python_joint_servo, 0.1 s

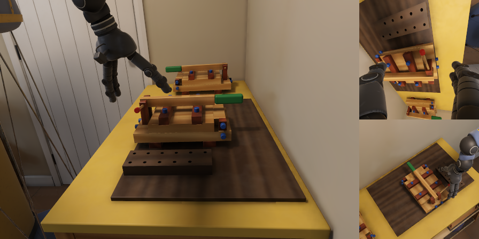R joints 89 64 -117 130 -50 -28 -4, 584 -297 202, 29 16 -94, -83 54 -17, 152, tips 0 -92 177, 15 91 178, -15 91 178. Torso joints 921. Base. Camera 605 -980 394, 12 91 -40, 98 -17 -8
arm.servo_j([1.547, 1.124, -2.043, 2.268, -0.870, -0.495, -0.062])
arm.gripper.move(0.152)
arm.move_thumb(0.000, -0.092, 0.177)
arm.move_index(0.015, 0.091, 0.178)
arm.move_middle(-0.015, 0.091, 0.178)
torso.move(0.921)
base.move(0.000, 0.000, 0.000)

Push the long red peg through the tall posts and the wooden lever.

arm.servo_j([1.561, 1.045, -2.048, 2.278, -0.974, -0.555, 0.202])
arm.move_index(0.015, 0.091, 0.179)
torso.move(0.920)
